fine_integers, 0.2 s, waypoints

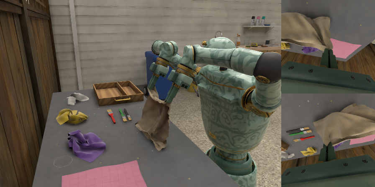R 517 -94 254, 46 1 -89, -1 100 1, 3. L 514 110 257, 46 0 -89, 1 100 1, 2. Base. Camera 886 816 563, -31 -89 -33, -94 33 0
51652,-9376,25427,-51,26674,95,320,51356,10979,25675,137,26583,66,226,0,0,0

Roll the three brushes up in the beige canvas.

49939,-9494,28224,-72,26594,63,355,49710,10821,28361,138,25893,66,303,-6,5,-1
